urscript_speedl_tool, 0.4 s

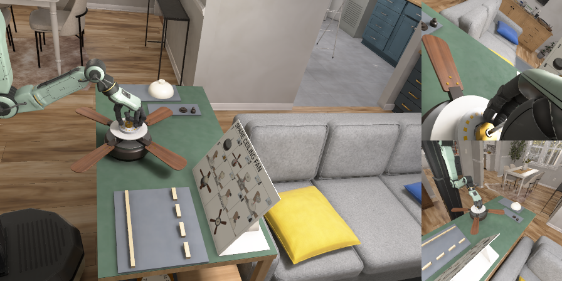R -195 869 1199, 0 100 -1, 99 0 13, 39, tips 19 26 149, 31 85 150, 8 85 150, -14 48 79. Base. Camera 1014, 10 60 79, 99 -16 0

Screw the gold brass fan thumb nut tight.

speedl(in_tool([0.001, 0.000, 0.001, 0.00, 0.00, -1.25]), a=5)
rq_move(169)
set_thumb([-0.001, 0.003, 0.000])
set_index([0.000, 0.000, 0.000])
set_middle([0.000, 0.000, 0.000])
set_ring([0.000, 0.000, 0.000])
set_base([0.000, 0.000, 0.000])
